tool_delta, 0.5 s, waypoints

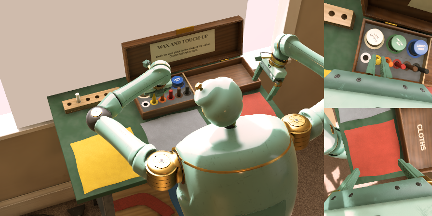R 376 1337 1407, -32 94 -11, -34 -1 94, 110. L -57 1398 1441, -15 91 39, 94 1 34, 14. Base. Camera 2272, -1 72 70, 100 2 0

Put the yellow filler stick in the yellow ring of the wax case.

R500500500 L495500511500500500494 B500500500
